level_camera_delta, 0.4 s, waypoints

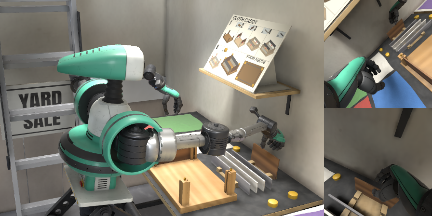R 479 725 1563, -16 89 44, 88 -8 47, 23, tips 15 28 124, 21 66 125, 4 66 125, -12 67 122, -28 69 109. L 57 632 1717, 0 100 0, -97 0 -22, 30, tips 15 -25 125, 21 -70 126, 4 -70 125, -13 -69 121, -28 -72 109. Base. Camera 1660, 1 34 94, 100 -2 0

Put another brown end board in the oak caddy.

R500543503502501499500t500500500i500500500m500500500r500500500l500500500 L500500500500500500501t500500500i500500500m500500500r500500500l500501500 B500500500
